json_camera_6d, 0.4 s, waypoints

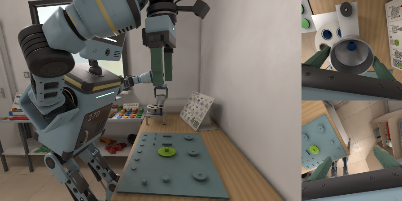R 32 -55 360, 5 98 21, -29 21 -93, 110. L 100 -38 1445, 5 98 21, 90 5 -43, 108. Base. Camera 517, -4 -98 -21
{"right": {"position": [0.032, -0.055, 0.360], "rotation": [0.956, 0.016, -0.293, -0.289, 0.213, -0.933], "gripper": 0.110}, "left": {"position": [0.100, -0.038, 1.445], "rotation": [0.432, -0.209, 0.877, 0.901, 0.051, -0.432], "gripper": 0.108}, "base": [0.000, 0.000, 0.000]}

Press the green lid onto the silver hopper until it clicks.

{"right": {"position": [0.032, -0.055, 0.360], "rotation": [0.956, 0.015, -0.293, -0.289, 0.213, -0.933], "gripper": 0.110}, "left": {"position": [0.099, -0.059, 1.441], "rotation": [0.432, -0.212, 0.877, 0.901, 0.050, -0.432], "gripper": 0.108}, "base": [0.000, 0.000, 0.000]}
